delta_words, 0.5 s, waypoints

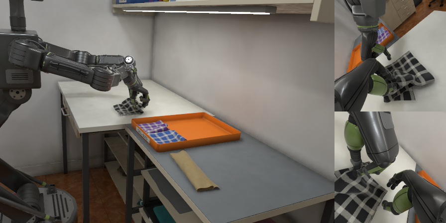R -122 467 1539, 2 100 -1, 83 -1 55, 38, tips 15 20 124, 23 73 125, 6 73 125, -10 40 66, -21 39 59. L -175 451 1626, 0 100 -1, -42 1 91, 0, tips 15 -37 125, 22 -50 125, 4 -48 126, -10 -43 56, -22 -42 51. Base. Camera 1318, 2 30 95, 100 -7 0

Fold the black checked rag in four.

R right 3 down 19 away 23 ccw 5 tipleft 1 open 1t500499500i500500500m500500500r500500500l500500500 L left 3 down 4 away 7 tipaway 0 open 1t503475490i498512495m500511493r500500500l501501501 B500500500
